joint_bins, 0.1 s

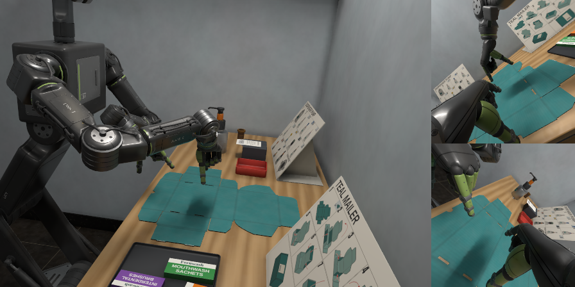R joints 63 29 -63 82 88 -70 -52, 517 -65 924, 11 -2 -99, -6 100 -3, 72, tips 15 -12 123, 15 106 124, 6 44 74, -10 40 67, -21 39 60. L joints 38 9 -84 125 -16 -113 77, 345 -42 913, 28 -1 -96, -96 1 -28, 72, tips 15 12 123, 15 -106 124, 6 -44 74, -10 -40 66, -21 -39 60. Torso joints 457. Base. Camera 634 -1111 1394, -8 94 -32, 99 12 8

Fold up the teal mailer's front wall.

127 127 128 127 129 127 133 191 128 128 128 128 128 128 128 128 128 128 128 128 128 128 128 128 128 128 128 128 128 128 190 128 128 128 128 128 128 128 128 128 128 128 128 128 128 128 128 128 128 128
